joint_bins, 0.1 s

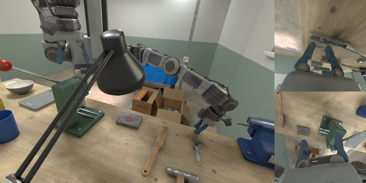R joints 163 -4 39 85 35 -76 5, 364 -50 1250, 0 0 -100, 0 -100 0, 72. L joints 92 34 14 26 51 -83 -21, 409 460 946, -20 -32 -93, 86 -52 0, 27. Torso joints 546. Base. Camera 821 78 1356, -88 17 -44, 17 98 5

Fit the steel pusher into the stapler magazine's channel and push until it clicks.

128 128 128 128 128 128 128 255 127 128 130 128 128 130 128 82 128 128 128 128
